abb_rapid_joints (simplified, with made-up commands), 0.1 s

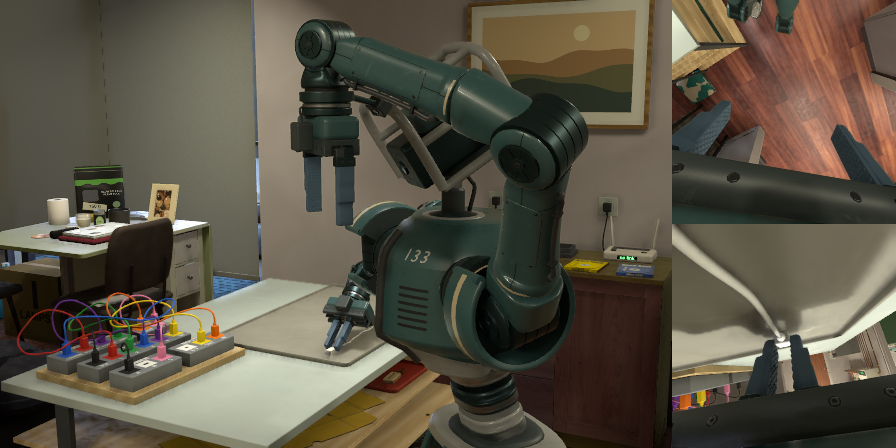R joints 87 138 -125 78 -28 80 54, 39 -574 24, 60 51 -62, -65 76 1, 14. L joints 162 37 -115 95 -33 109 -125, 305 178 471, 0 0 -100, 0 100 0, 110. Torso joints 426. Base. Camera 645 1169 633, -33 -93 -17, -94 34 -1
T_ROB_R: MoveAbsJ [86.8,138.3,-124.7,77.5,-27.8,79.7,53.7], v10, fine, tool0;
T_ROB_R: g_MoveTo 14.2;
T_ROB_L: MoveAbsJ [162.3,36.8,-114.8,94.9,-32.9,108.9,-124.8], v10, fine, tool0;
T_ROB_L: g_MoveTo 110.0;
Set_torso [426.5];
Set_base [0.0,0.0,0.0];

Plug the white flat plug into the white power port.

T_ROB_R: MoveAbsJ [85.0,138.6,-123.1,79.7,-28.1,78.8,54.2], v100, fine, tool0;
T_ROB_R: g_MoveTo 0.2;
T_ROB_L: MoveAbsJ [162.3,36.9,-114.8,95.0,-33.0,108.8,-124.8], v10, fine, tool0;
Set_base [-0.1,-0.1,0.0];
